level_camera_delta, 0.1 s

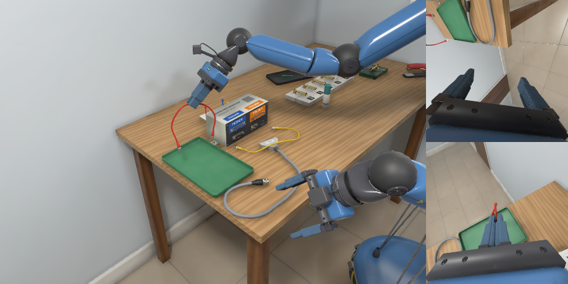R -88 474 926, -65 71 -27, -37 0 93, 4. L 136 543 532, -68 67 31, 20 57 -80, 94. Base. Camera 681, -3 56 83, 100 6 0

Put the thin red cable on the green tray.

R488500501500500500496 L501500500509492496500 B500500500
